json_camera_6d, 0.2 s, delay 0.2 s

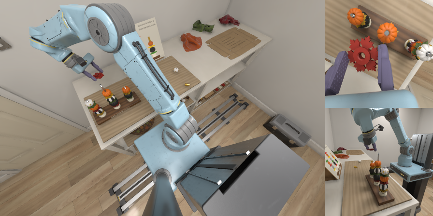R -338 -150 539, 51 53 68, -30 85 -44, 47. Camera 702, 0 -46 -89
{"arm": {"position": [-0.338, -0.150, 0.539], "rotation": [0.807, -0.020, -0.590, -0.302, 0.845, -0.441], "gripper": 0.047}}

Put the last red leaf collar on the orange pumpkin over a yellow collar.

{"arm": {"position": [-0.351, -0.142, 0.529], "rotation": [0.793, -0.010, -0.609, -0.328, 0.835, -0.441], "gripper": 0.039}}
